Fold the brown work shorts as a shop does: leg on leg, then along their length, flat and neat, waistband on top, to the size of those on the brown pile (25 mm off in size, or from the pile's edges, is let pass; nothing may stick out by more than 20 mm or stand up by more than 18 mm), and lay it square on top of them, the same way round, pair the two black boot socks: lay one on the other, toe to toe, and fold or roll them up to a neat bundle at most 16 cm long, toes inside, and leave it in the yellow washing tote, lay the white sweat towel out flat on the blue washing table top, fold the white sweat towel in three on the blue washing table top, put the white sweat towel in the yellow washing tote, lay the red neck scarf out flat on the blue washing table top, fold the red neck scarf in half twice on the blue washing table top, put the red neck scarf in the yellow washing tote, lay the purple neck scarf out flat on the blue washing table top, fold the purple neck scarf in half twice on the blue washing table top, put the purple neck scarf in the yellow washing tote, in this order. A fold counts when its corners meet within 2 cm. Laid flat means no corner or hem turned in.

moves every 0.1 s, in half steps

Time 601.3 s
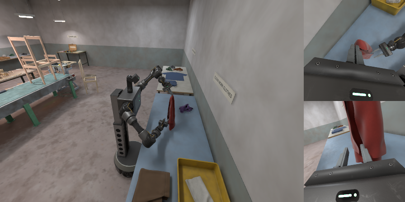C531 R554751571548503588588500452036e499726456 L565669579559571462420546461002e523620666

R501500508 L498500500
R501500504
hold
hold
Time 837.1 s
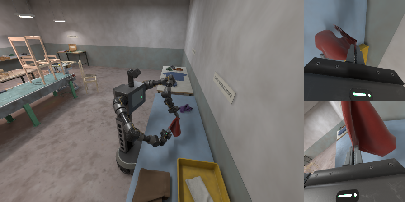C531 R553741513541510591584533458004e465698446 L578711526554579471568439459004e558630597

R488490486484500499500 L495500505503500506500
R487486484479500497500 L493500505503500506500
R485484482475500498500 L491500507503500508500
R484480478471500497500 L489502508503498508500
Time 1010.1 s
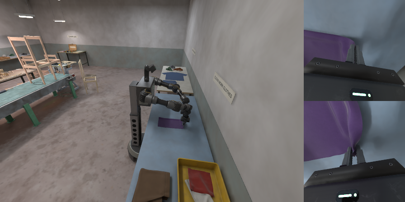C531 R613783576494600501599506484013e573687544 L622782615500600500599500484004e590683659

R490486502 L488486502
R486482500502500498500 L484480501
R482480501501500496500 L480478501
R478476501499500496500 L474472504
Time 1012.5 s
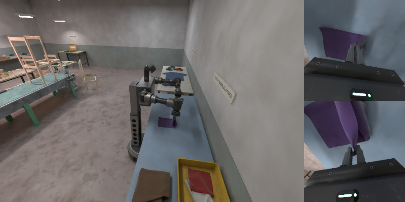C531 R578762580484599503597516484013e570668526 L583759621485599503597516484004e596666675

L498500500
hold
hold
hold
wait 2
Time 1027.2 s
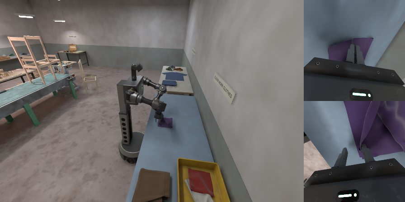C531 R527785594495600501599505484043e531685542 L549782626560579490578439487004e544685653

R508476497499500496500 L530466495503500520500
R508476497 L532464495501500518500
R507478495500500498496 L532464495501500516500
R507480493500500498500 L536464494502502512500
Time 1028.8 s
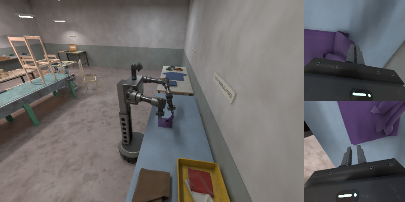C531 R533767585500600500599500484016e529669532 L584768620530595495594470484004e553666673

R506486485500500500497 L549510492501500506500
R502492489 L549514492e494530487
R499496492 L547516492e496538485
L541526493
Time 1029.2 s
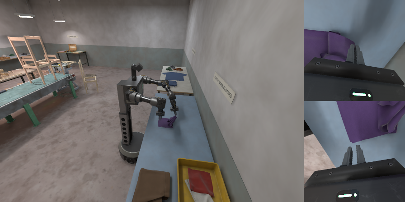C531 R533766583500600500599500484013e528668530 L594771618527596495595472484004e552672670

R500498498500500500496 L540530496
R500500498 L536538494500500498500
R499502496 L532540495499500496500
L525540494499500496500
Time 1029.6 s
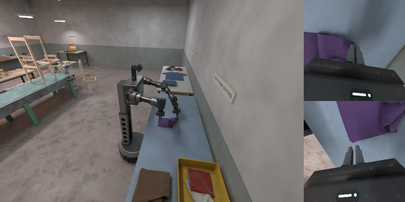C531 R533766582500600500599500484009e528668529 L601779617529596495594471484004e549681664

L522536497
L516530497
R500498500500500500503 L512522500500500498500
R498498500500500500503 L506516499
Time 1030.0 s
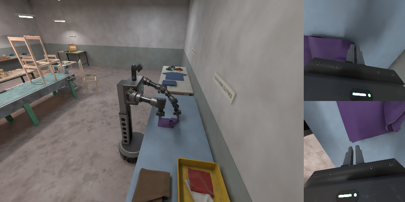C531 R534766582500600500599500484012e528668529 L605785617530595495594470484004e546688659

R498500500500500500503 L504508499
R500500500500500500496 L502504500
L502502500
hold
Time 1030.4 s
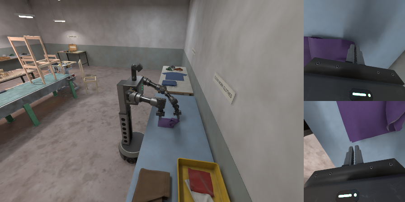C531 R533766582500600500599500484006e527668529 L605786617530595495594470484004e545690658

hold
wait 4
L498496500500500498510
L498492502500500498532
L498482502500498498500e509488517
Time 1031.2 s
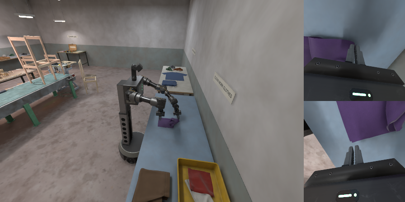C531 R533766582500600500599500484006e527668529 L605786617531595495594469484011e546689659

L496470503500498498527e514482524
R500502502 L496458503
R502502502500500500504 L496448503500500502500
R504502501500500500504 L494438503501500504500
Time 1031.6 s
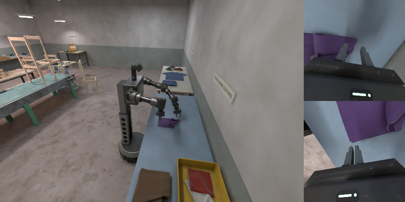C531 R534766582500600500599500484006e528668529 L604777617531595495594468485038e549683664

R509504503500500500504 L488434504501500506496
R513508506500500500497 L468444505502500510500
R515510508 L446462505502500514493
R517512507 L432476505502500514500
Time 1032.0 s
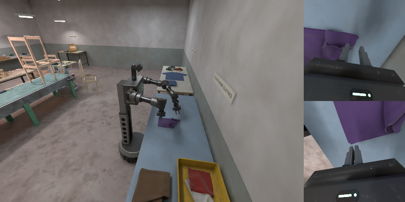C531 R536768583500600500599500484004e528669530 L598766618526597496595474485029e552674669

R515512506500500500495 L428484503502500512496
R515512506 L424490504502500512500
R515512506 L424494504502500512495e506484513
R515514508 L426502504502500512500e504490510
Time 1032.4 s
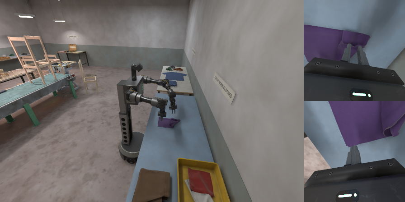C531 R539770584500600500599500484000e529671532 L583763619518598497597482485020e554670674

R515514508 L426508504502500512495e503502508
R513516508 L426516504502500512500
R513514508 L428520503502500510496
R511516508 L432528503502500510500
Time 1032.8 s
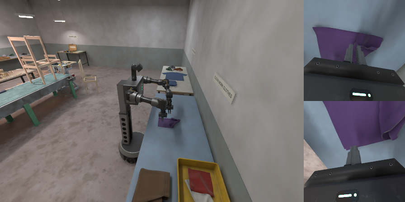C531 R543774586500600500599500484000e530674535 L568766620511599498598489485011e554672676

R511518508 L434534502502500510496
R511524508 L438542502502500510500
R511528508e505514517 L447548500502500510500
R509534507 L462552500501500508500
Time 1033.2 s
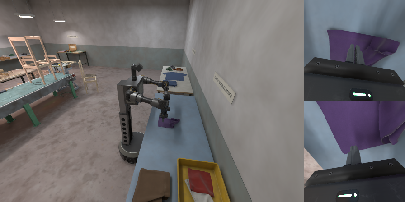C531 R545778588500600500599500484000e531677538 L555774620505600499599495485004e553679675

R509534505 L474554500501500506495
R504530501 L484546499501500506500
R502522502 L491536497
R502516502 L496524499
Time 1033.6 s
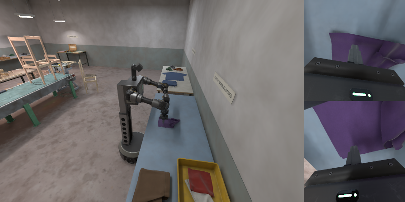C531 R546785588500600500599500484000e531681540 L551784620500600500599500485000e552687674

R502510500 L498514500
R500504500 L498506500
hold
hold
R498502500 L500502500
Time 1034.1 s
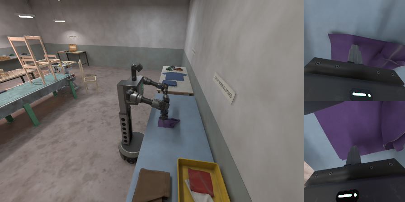C531 R546786588500600500599500484000e531682540 L551786620501600500599499485000e551688673

R498504500 L498504500
R496508501 L496508501
R496510501 L496510501
R494514501 L496514501
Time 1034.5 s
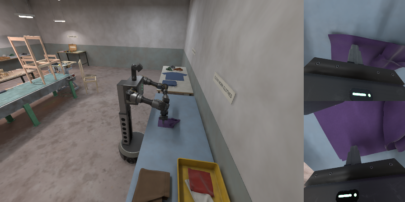C531 R546787588500600500599500484000e531683540 L551788620500600500599499485000e551689673

R494518501 L494516501
R494516501 L494516501
R494512501 L494514501
R496510501 L496510501
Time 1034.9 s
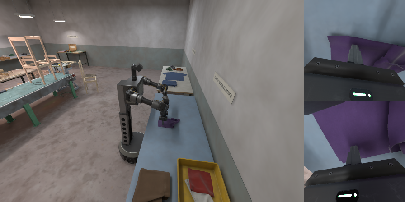C531 R545791589500600500599500484000e530686541 L550791620501600500599499485000e550692673

L498506500
hold
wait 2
R498500500
R498502500 L498502502
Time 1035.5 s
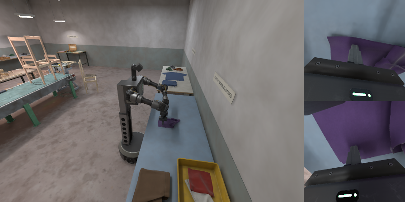C531 R544791589500600500599500484000e530687541 L549792620501600500599499485000e550692673

R500504500
R500504500 L500504500
hold
R500504500 L500504500
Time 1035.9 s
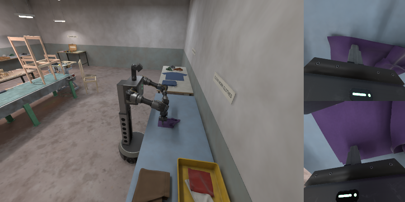C531 R544792589500600500599500484000e530687541 L549792620501600500599499485000e550692673

L500506500
hold
hold
B496500500
B486500500
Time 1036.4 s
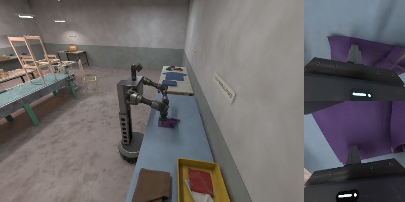C531 R544792589500600500599500484000e529687541 L549792620501600500599499485000e549692673

B472500500
B459500500
B448500500
B442500500
